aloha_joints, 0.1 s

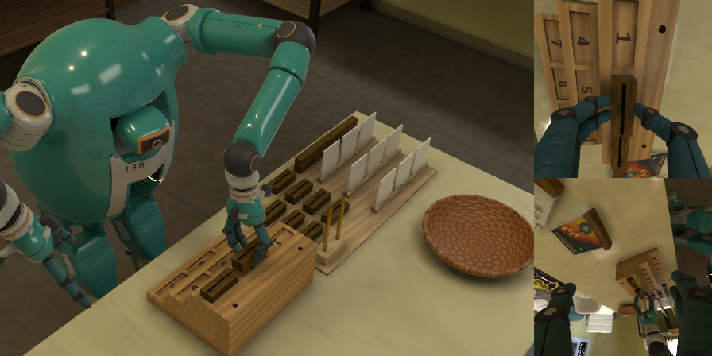R joints 72 119 -56 111 136 -70 -144, 379 -391 1094, 22 42 -88, -89 45 -1, 126, tips 0 -75 146, 12 74 147, -12 74 147. L joints 117 32 -102 94 -81 63 82, 470 -16 920, 14 0 -99, 99 -1 14, 27, tips 0 22 145, 12 -22 146, -12 -22 146. Torso joints 467. Base. Camera 1138 -867 2025, -46 62 -64, 77 63 5
[2.045, 0.562, -1.785, 1.636, -1.419, 1.102, 1.430, 0.21, 0.000, 0.022, 0.145, 0.012, -0.022, 0.146, -0.012, -0.022, 0.146, 1.248, 2.084, -0.972, 1.932, 2.373, -1.213, -2.513, 1.00, 0.000, -0.075, 0.146, 0.012, 0.074, 0.147, -0.012, 0.074, 0.147, 0.467, 0.000, 0.000, 0.000]

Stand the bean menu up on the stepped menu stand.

[2.035, 0.559, -1.792, 1.640, -1.432, 1.092, 1.438, 0.09, 0.000, 0.007, 0.140, 0.012, -0.009, 0.143, -0.012, -0.009, 0.143, 1.248, 2.084, -0.972, 1.932, 2.373, -1.213, -2.513, 1.00, 0.000, -0.075, 0.146, 0.012, 0.074, 0.147, -0.012, 0.074, 0.147, 0.467, 0.000, 0.000, 0.000]
